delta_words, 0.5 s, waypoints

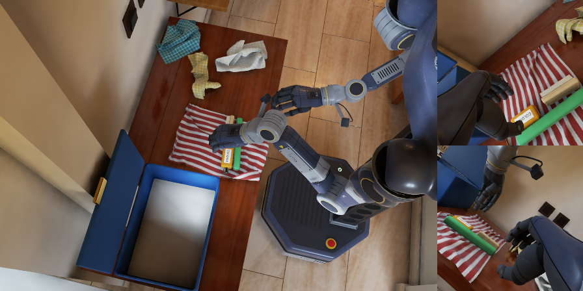R 229 1134 576, -64 77 -5, -76 -64 -6, 44, tips 15 18 124, 21 76 125, 4 76 125, -13 77 122, -28 79 109. L 53 1132 466, 1 100 0, 98 -1 -21, 49, tips 15 -15 124, 21 -79 125, 4 -79 125, -13 -79 122, -28 -81 109. Base. Camera 1233, 2 93 37, 100 -2 0

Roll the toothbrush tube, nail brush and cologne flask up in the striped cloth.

R right 0 open 1t500500500i500500500m500500500r500500500l500500500 L left 14 down 42 away 33 ccw 3 open 1t500500500i500500500m500500500r500500500l500500500 B500500500
